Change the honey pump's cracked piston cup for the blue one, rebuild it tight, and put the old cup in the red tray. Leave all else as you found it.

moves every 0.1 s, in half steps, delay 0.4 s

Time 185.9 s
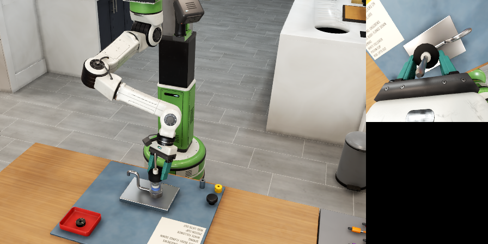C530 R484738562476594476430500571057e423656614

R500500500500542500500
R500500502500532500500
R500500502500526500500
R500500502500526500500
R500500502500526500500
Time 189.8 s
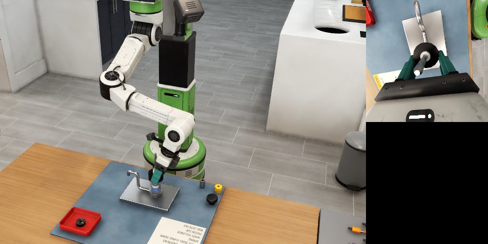C530 R484738560469594512535500593056e439666609

R510496499500502502500
R527492493
R554486483500502500500
R582482476500500498500
R600482490497498492500e571490483
R604490524492496483500e530500494
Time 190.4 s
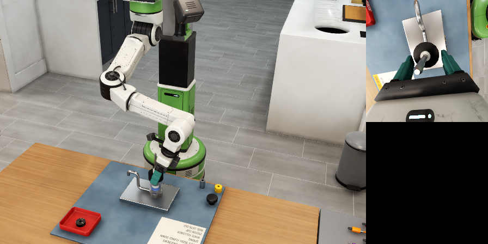C530 R486738560468594512536500593069e442666608

R593506553489494475500e491516505
R585528566491492473500e478542517
R575552567491492473500e480554521
R566568562493494475500
R555570554493494479500
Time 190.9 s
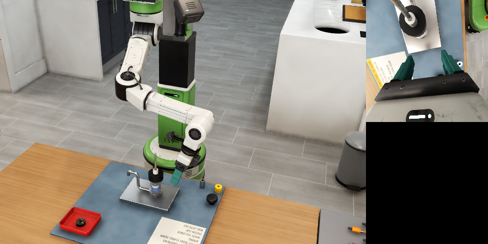C530 R506735559474596510535500594069e454665606

R541556539496496484500
R525536525497498490500
R512516513
hold
hold
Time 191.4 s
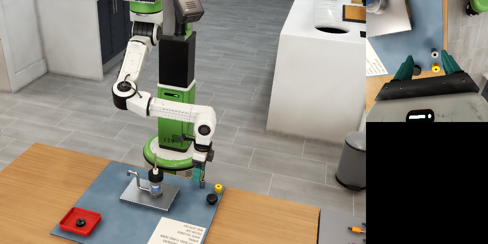C530 R526750576497600501529500596069e451680612

hold
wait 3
R500516500500500500465
R502534498
R502542500
R500534500
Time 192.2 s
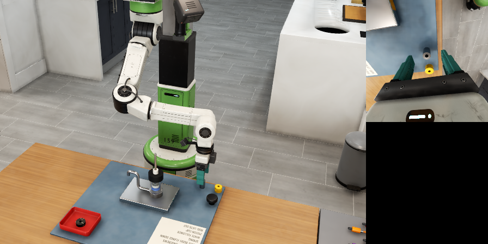C530 R528753578499600500528500596069e451682613

R498520500e500504502
hold
R500500500
hold
hold
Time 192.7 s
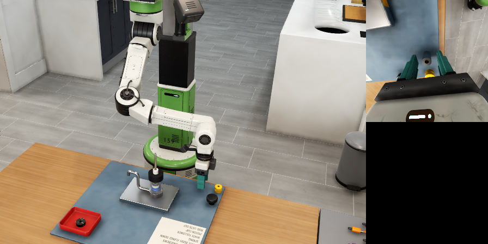C530 R529761578500600500528500596045e452686614

hold
hold
R500498500500500500466
hold
hold
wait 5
